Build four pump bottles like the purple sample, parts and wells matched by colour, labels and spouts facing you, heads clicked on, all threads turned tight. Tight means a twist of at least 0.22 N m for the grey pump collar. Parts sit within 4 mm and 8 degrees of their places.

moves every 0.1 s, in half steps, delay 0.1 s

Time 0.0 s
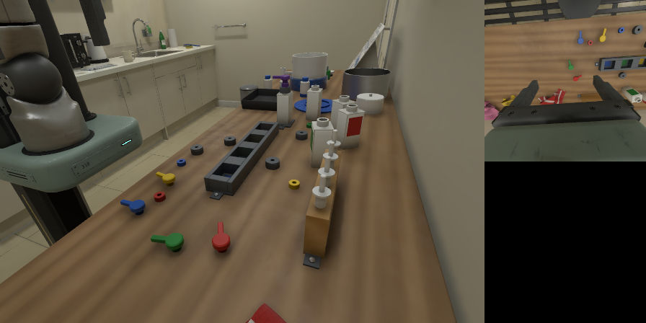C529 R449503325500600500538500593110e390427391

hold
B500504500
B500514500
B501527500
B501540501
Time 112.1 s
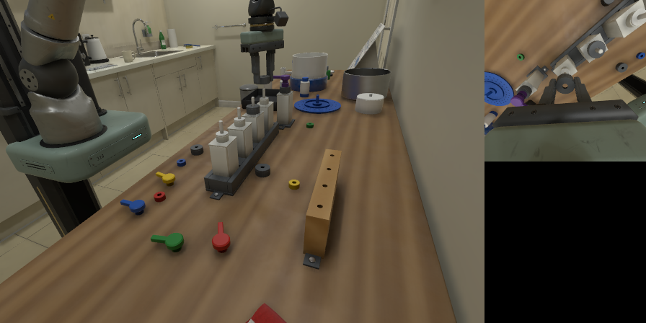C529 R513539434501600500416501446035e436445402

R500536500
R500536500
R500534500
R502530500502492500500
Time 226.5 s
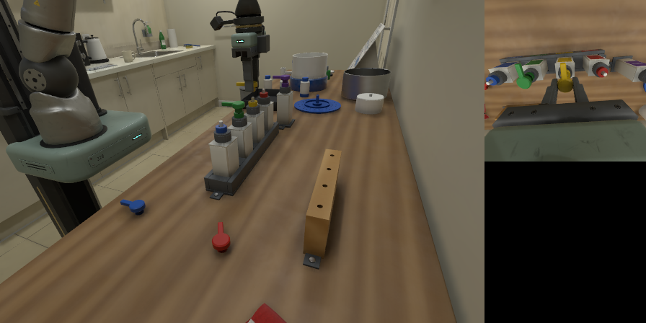C529 R504538414500600500539499592028e424437412

R502520500
R502522500500502502500
R500518500
R500516500500500500500
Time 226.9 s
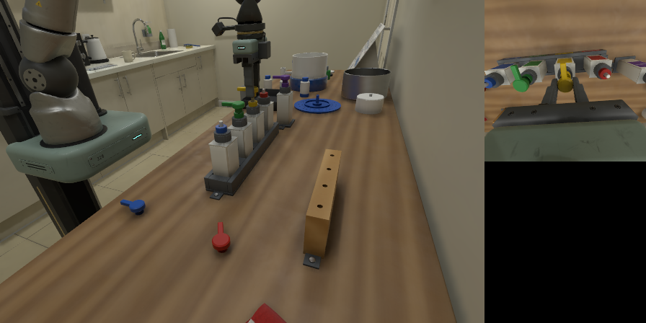C529 R504542414500600500540500592028e427438412

R500516500
hold
hold
hold
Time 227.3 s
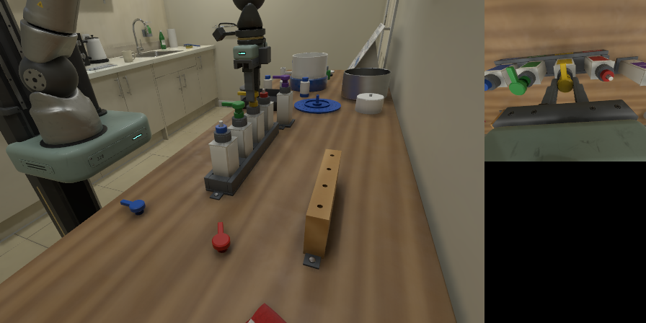C529 R504544414500600500539500592028e427438412

R500508500
R500516500
R500522500
R500528500
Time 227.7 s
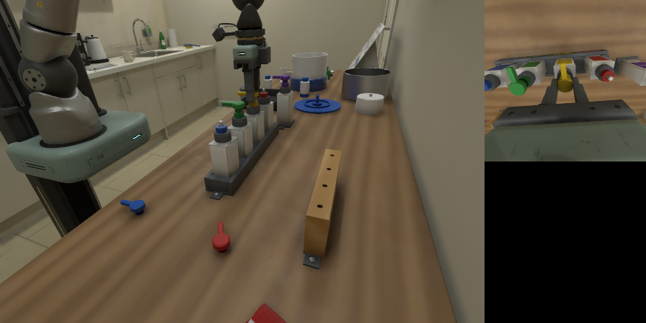C529 R504545414500600500539500592028e428438412

R500530500
R500530500
hold
R500526500
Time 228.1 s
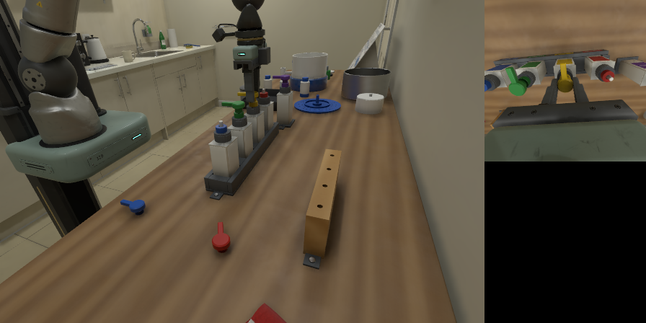C529 R504545414500600500539500592028e428439412

R500518500
R500508500
R500500500
R500494500
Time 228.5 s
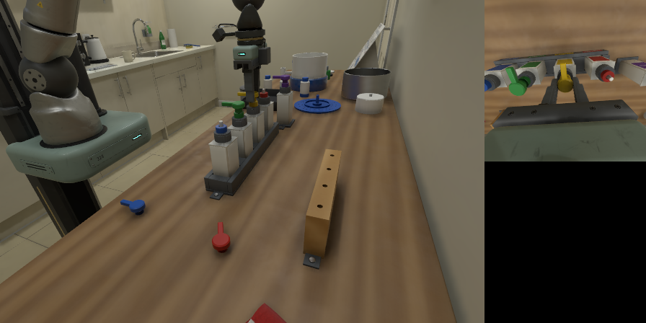C529 R504545414500600500539500592028e427439412

R500492500
hold
hold
hold
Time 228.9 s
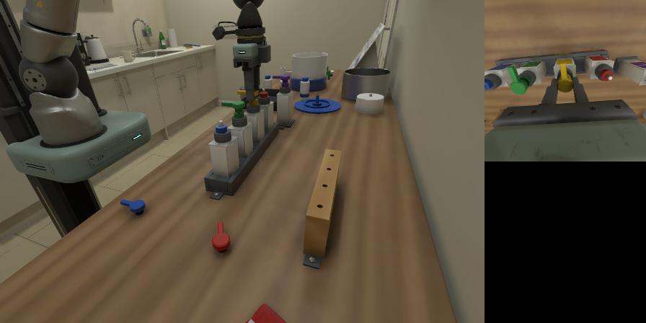C529 R504544414500600500539500592028e427438412

R500504500
R500508500500500500506
hold
R500502500500500500513
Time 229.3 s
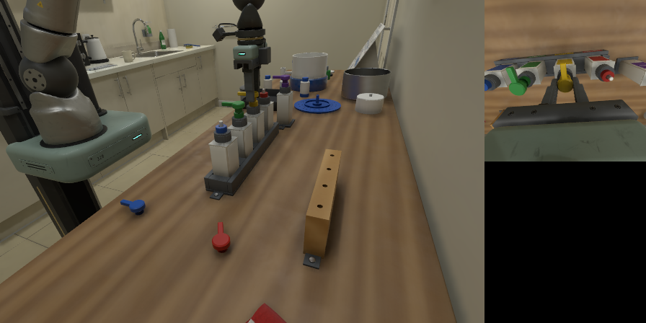C529 R504545414500600500539500592028e427438412

hold
R500496500
R498472500
R496450496
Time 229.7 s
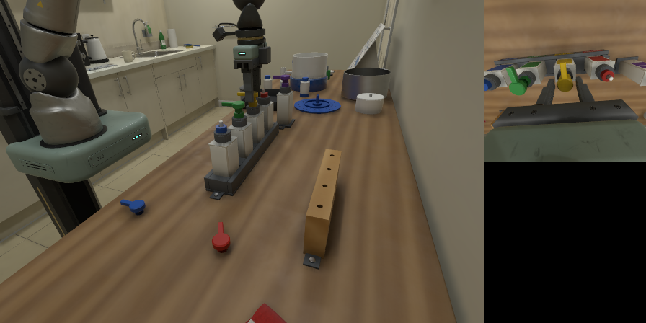C529 R504544414500600500539500592041e427438412

R485448485
R471460468500500500503
R447480444
R427496424
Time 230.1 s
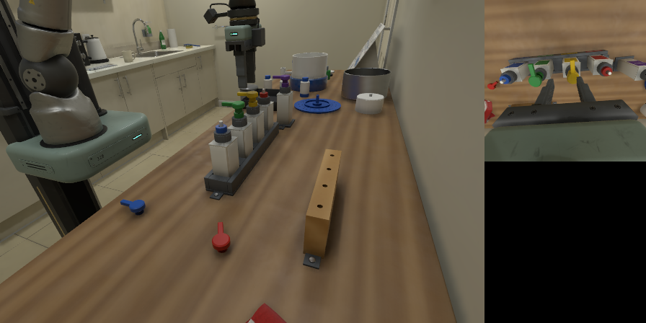C529 R497534407500600500539500592044e417433410

R418502415500498500500
R416506415
R418518417
R421532419
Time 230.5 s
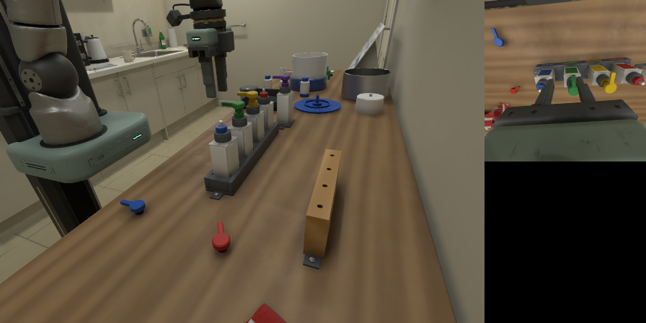C529 R479536388500600501539499592044e405429406

R427548424498498502500
R429560428
R429564428
R429564426500500500500
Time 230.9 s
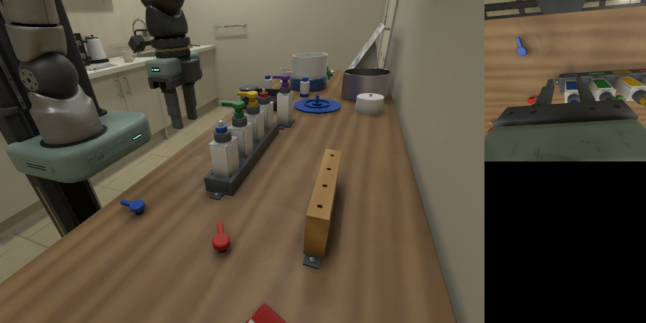C529 R465546374500600500538500593044e403429404

R431566428
R431566428
R432564430
R436564435498498500500
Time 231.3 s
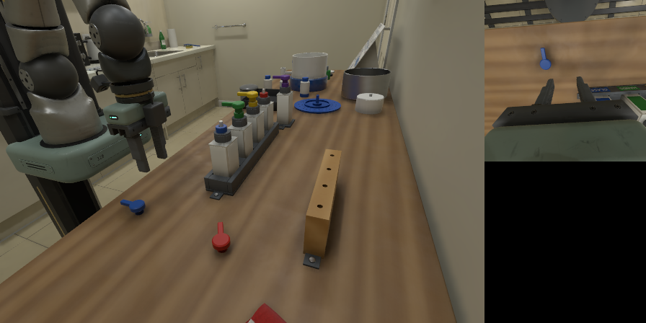C529 R448562355500600500538500593044e408432393

R456560456
R478552478
R493530493500500500500
hold
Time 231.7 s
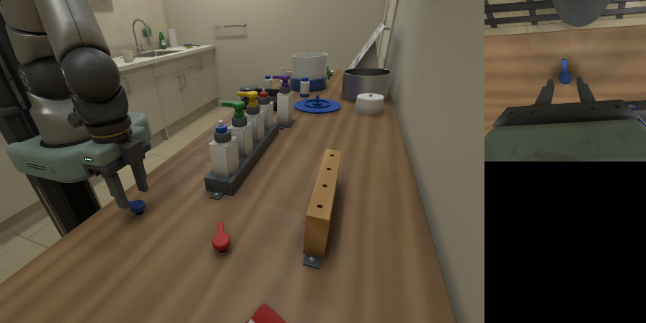C529 R442573349500600500537500593044e413435385

hold
hold
R502514500500502500500
R504528502500504500500
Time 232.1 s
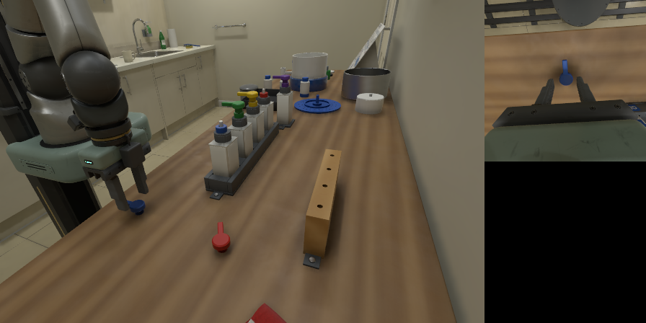C529 R442574349500600500537500593044e414437384

R504534502500504500500
R500530502500502500490
R498518500
R500506500
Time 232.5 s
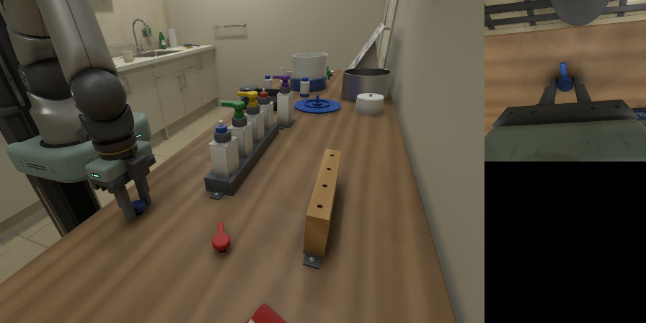C529 R442580349500600500539500592034e418440380

hold
R500500500500500500465
hold
hold
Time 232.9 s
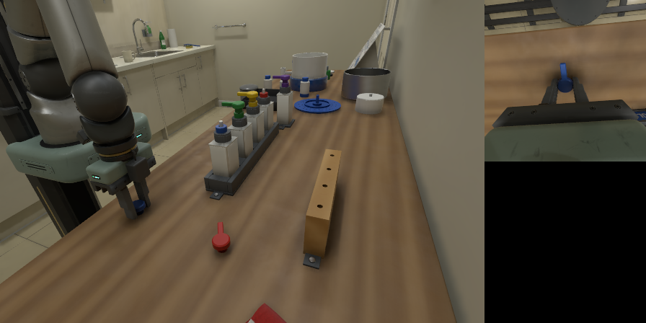C529 R442580349500600500539500592028e418440380

hold
R510476505
R523450512
R546432524
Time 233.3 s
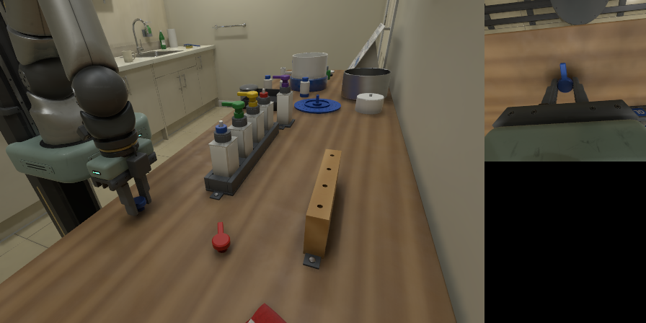C529 R445575351500600500539500592028e416437384

R565426532
R572422538
R574420540500502500500
R574422538
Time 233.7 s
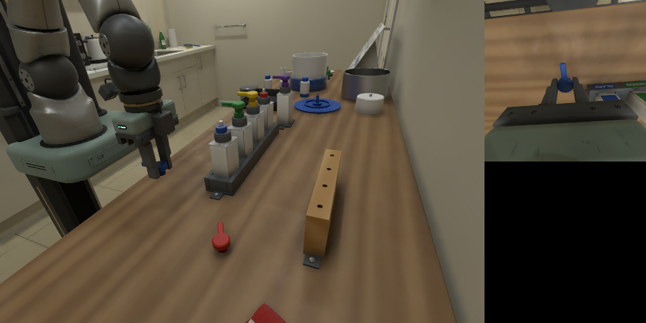C529 R460558359500600500539500592028e411432396

R574422538
R576422537
R576426539
R572440538
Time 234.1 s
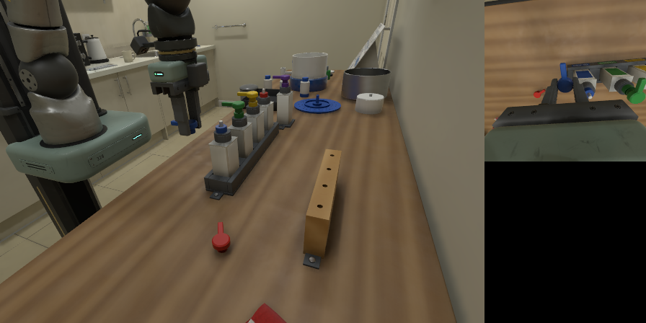C529 R476540367500600500540500592028e410431401

R563460533
R544492522
R523518512
R508518503
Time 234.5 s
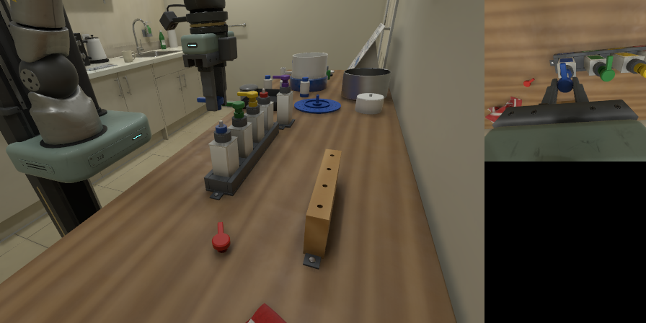C529 R486537372499600500540500592028e413432402

hold
hold
R500500500500502500500
hold
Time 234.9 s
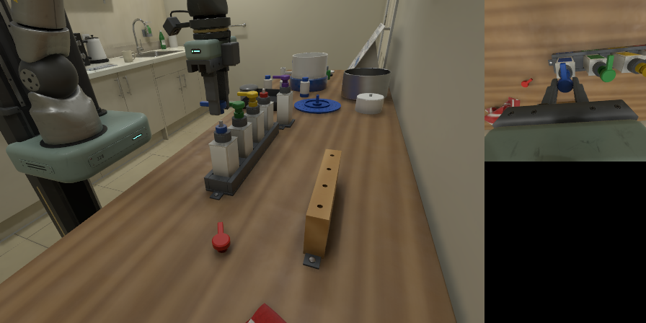C529 R486538372500600500540500592028e415433402

hold
R500512500
R500522500
R500524500
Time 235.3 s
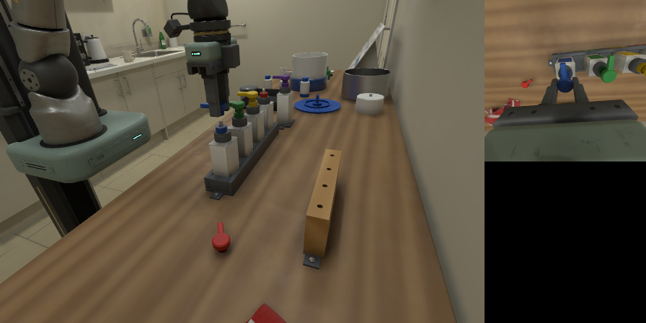C529 R486540372500600500540500591028e415433402

R500518500
R500516500e512504505
R500516500
R500510502500498500500
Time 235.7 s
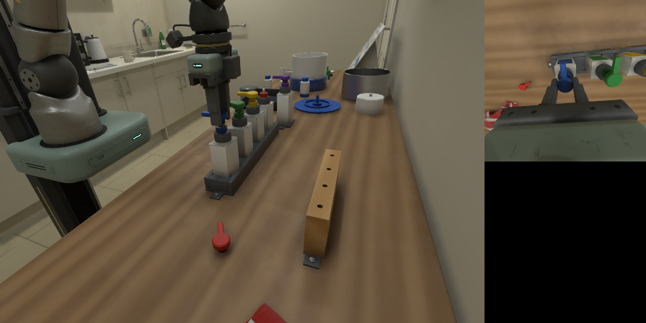C529 R486544373500600500540500591028e418434402

hold
hold
R500508500
R500516500
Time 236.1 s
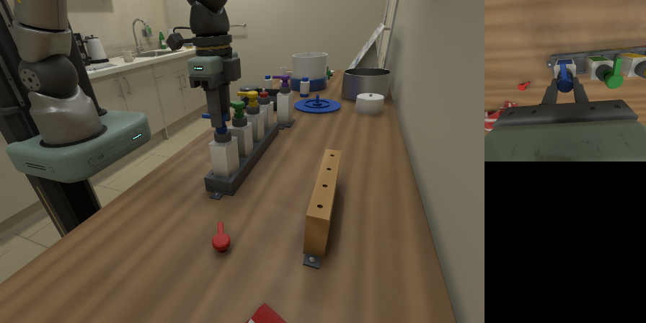C529 R487545372500600500540500592028e419434402

R500522500
R500528500
R500530500
R498532500
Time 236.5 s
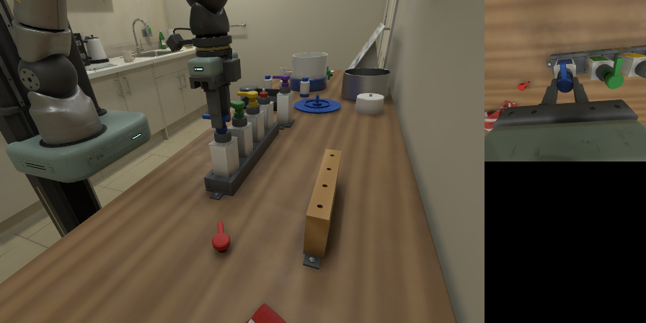C529 R487545372500600500540500592028e419434402

R500530500
R500528500
R498518500
R498508500
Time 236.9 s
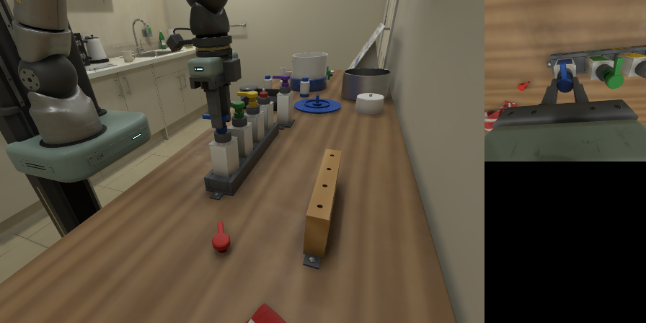C529 R487545372500600500540500592028e419434402

R498500500
R498494500
R500492500
hold
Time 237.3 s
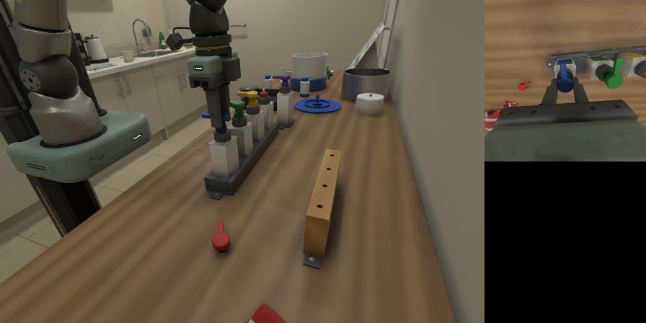C529 R486544372500600500540500592028e418434402

hold
hold
R500504500
R500508500500500502506
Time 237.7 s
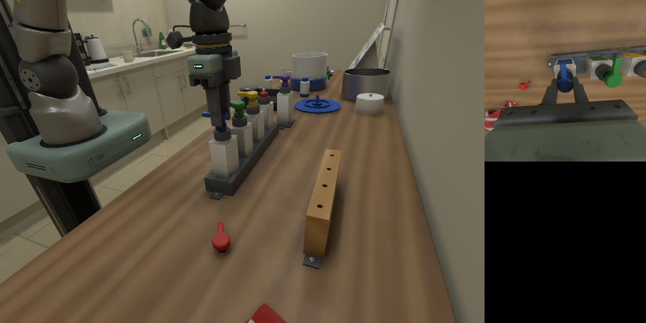C529 R487544372500600500540500592028e418434402

hold
R498502500500500500514
hold
R500496500
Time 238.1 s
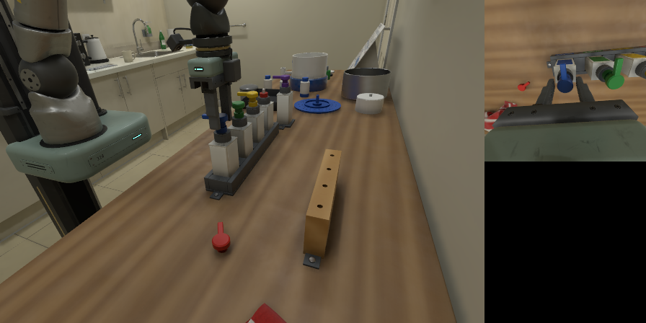C529 R486545372500600500540500592042e419434402

R500470500
R500446496500504500500
R500446476500516500500
R502464450500530500500
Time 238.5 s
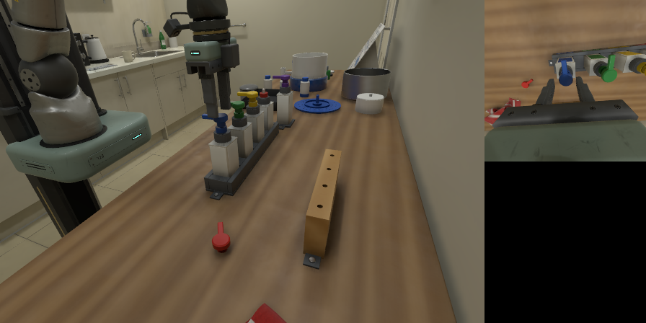C529 R486537372500600500542500591042e416433403

R501496422500546500500
R500528404500558500500
R499560402500560500500
R500580408500556500500
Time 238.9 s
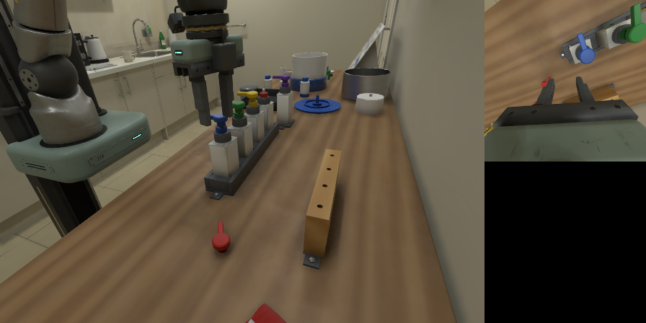C529 R486541351500600500576500565042e423437396

R500586412500554500500
R498588412500554500500
R498588412498554498500
R501586418498550498500
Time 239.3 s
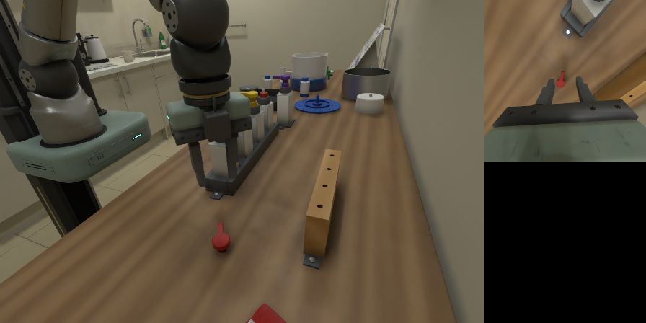C529 R486560332500600501596500528042e436449385

R501576442500534498500
R499560470500518500500
R499534490498508500500
hold
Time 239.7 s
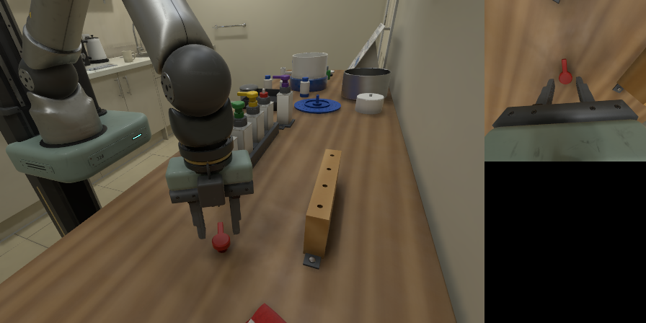C529 R486573323499600501599500511042e442457379

hold
hold
R502514502
R502528502
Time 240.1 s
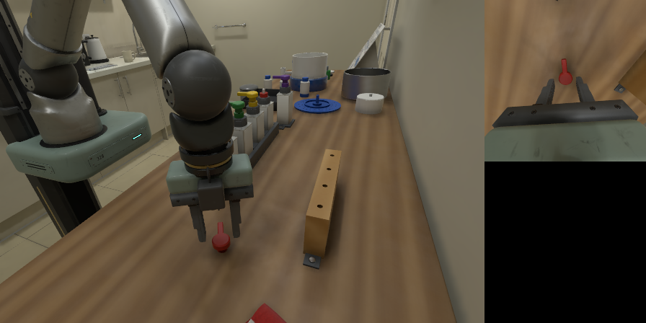C529 R486574323500600500599500511042e443458378

R502532502
R500530502500500500493
R500518500
hold
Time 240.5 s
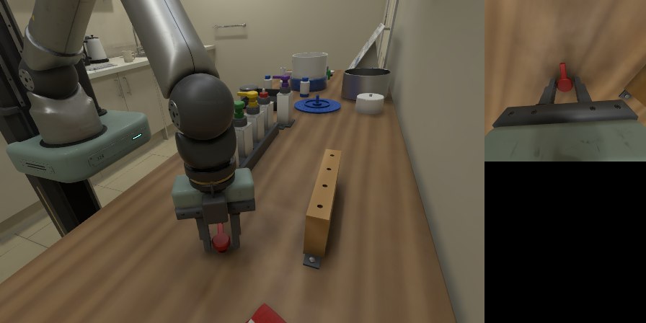C529 R487580323500600500599500511035e445461377

hold
R500500500500500498465
hold
hold
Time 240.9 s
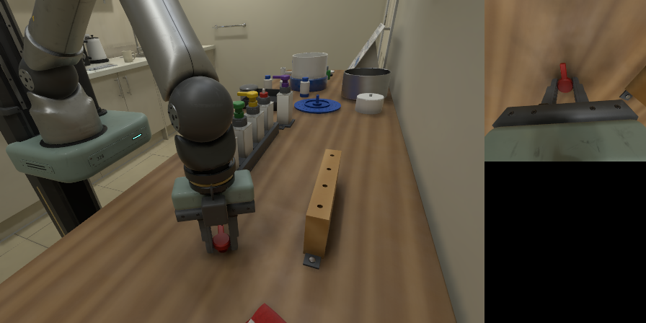C529 R487580323501600500599499511028e445461376

hold
hold
hold
R503472514502496500500
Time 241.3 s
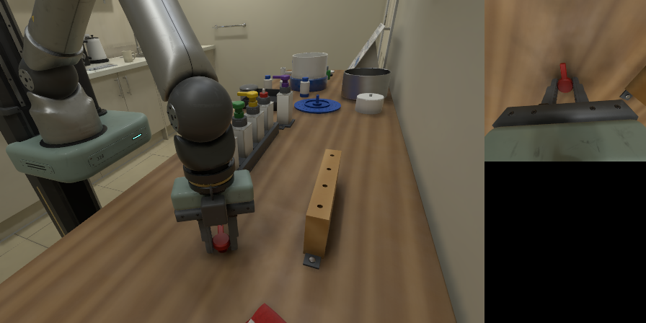C529 R487580323501600500599499511028e445461377

R507440530502492500500
R511416551500486502500
R516408569500480502500
R519402581500478500500
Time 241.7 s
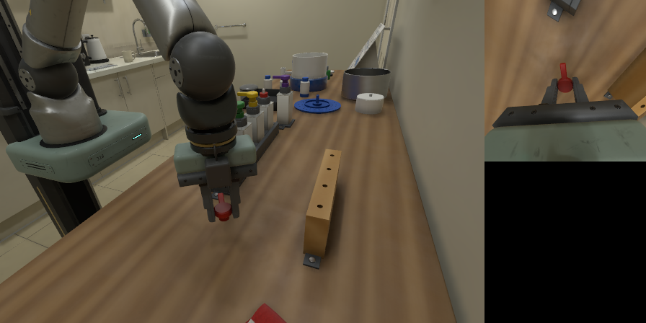C529 R489566332500600500598500519028e441454382

R519400581500478500500
R519402579500480500500
R519406581500480500500
R522424588500476500500
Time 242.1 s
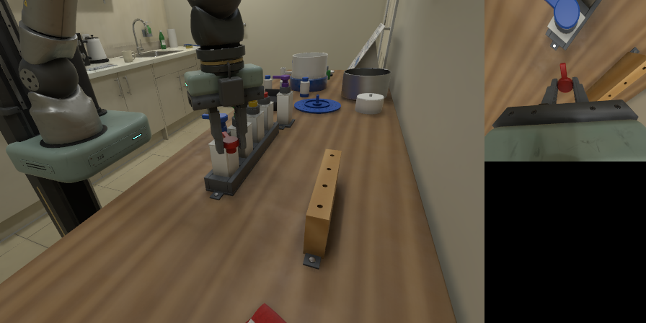C529 R493545350501600500594499535028e431442395

R525448596500472502500
R528472610502470502500
R529490620502468500500
R531498624500466500500
